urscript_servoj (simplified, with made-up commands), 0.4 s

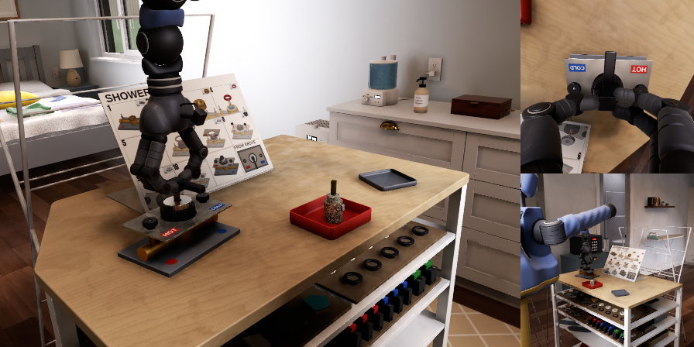R joints 102 6 -113 83 -70 15 83, 787 109 121, 0 0 -100, 10 99 0, 18, tips 0 -22 157, 15 19 159, -15 18 159. Torso joints 745. Camera 233 694 420, 50 -80 -33, -85 -52 -4
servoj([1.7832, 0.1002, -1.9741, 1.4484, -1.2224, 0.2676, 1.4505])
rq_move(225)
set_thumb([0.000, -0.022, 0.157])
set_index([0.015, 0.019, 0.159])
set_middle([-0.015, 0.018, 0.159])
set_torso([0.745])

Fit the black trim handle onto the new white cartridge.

servoj([1.7722, 0.0996, -1.9773, 1.4470, -1.2165, 0.2573, 1.4500])
rq_move(250)
set_thumb([0.000, -0.012, 0.152])
set_index([0.015, 0.011, 0.156])
set_middle([-0.015, 0.009, 0.156])
